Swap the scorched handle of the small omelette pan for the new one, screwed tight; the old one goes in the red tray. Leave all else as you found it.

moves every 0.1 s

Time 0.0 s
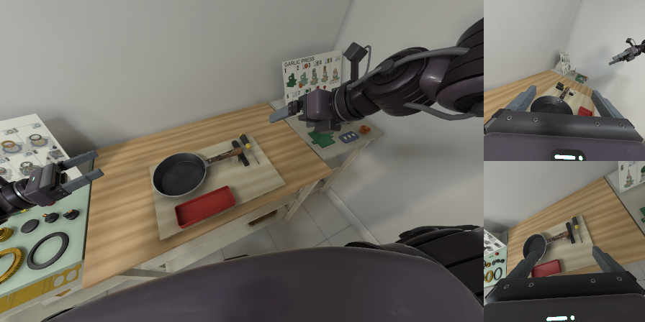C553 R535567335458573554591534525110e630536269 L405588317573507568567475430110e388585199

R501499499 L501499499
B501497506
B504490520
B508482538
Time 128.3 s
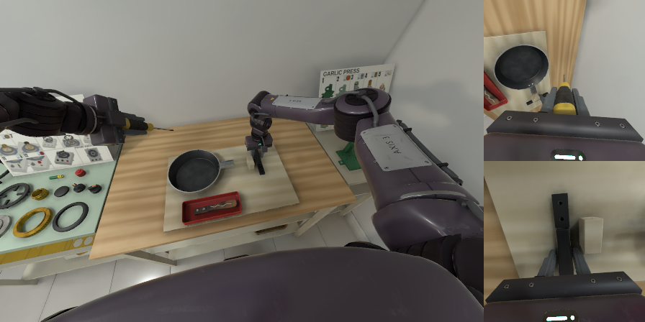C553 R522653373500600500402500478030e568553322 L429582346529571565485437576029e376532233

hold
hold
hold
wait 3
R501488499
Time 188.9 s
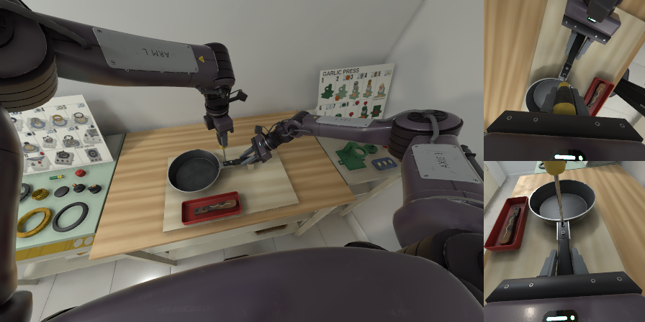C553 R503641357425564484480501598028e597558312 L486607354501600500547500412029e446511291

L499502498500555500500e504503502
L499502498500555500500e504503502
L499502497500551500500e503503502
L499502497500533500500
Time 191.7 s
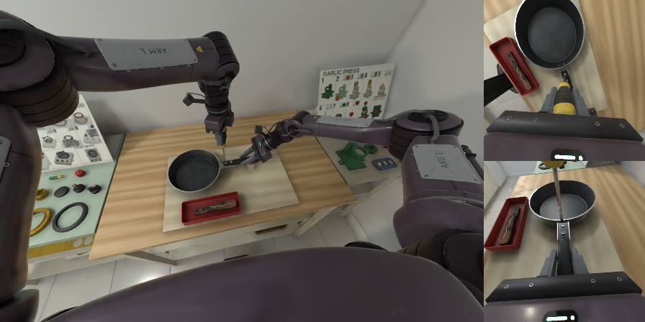C553 R503641357425564484480500598028e597558311 L486606353500600500517500598029e442519294

L499501498500482500500
L499502498500510500500
L499504498500513500500
L499505498
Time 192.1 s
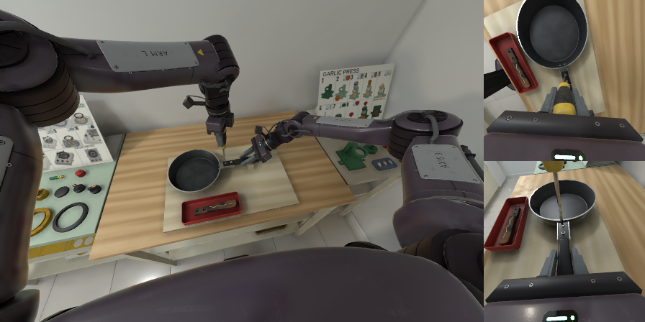C553 R503641357425564485480500598028e597558311 L486607353500600500520500598029e442519294

L499505498
hold
hold
L499505498500518500500
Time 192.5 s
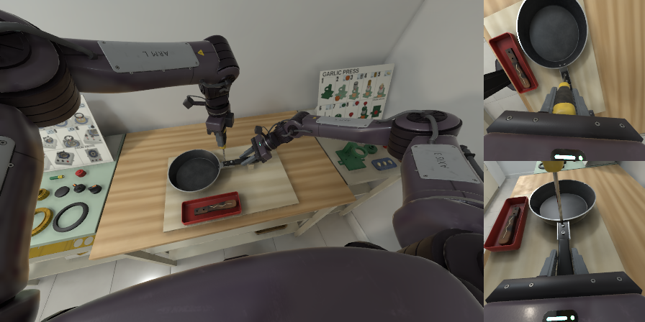C553 R503641357425564485480500598028e597558312 L486607354500600500523500597029e443519294

L499505498500535500500
L499505498500541500500
L499505498500542500500e507492496
L499505498501542500500
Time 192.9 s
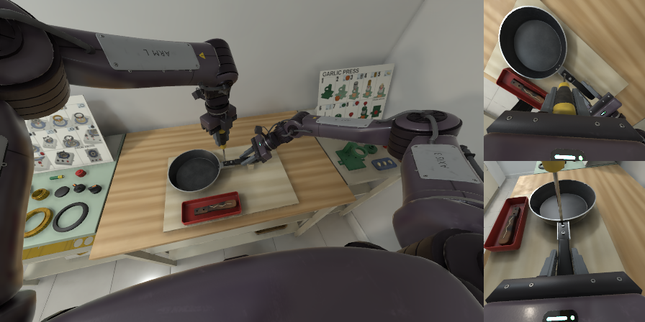C553 R503641357425564485480500598028e597558312 L486607354500600500570500572029e444515292

L499505498501540500500
L499505499500531500500
L498504499500522501500
L498503498500517501500
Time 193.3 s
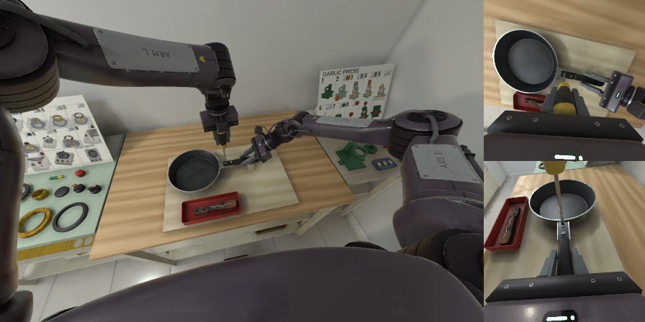C553 R503641357425564485480500598028e597558311 L486607354500600501596499529029e446512291

L498503498500516501500e503505502
L498503498500516501500
L498503498500516501500
L498503498500516501500e503503502
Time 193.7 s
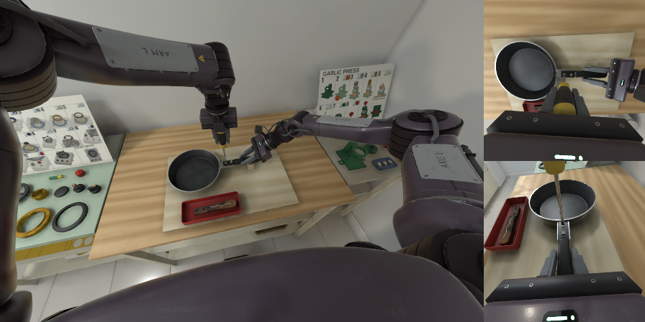C553 R503641357425564485480500598028e597558311 L486607354500600501600499505029e446511290

L498503497500515501500
L498503498500515501500
L498503498500516501500e504504502
L498503498500516501500
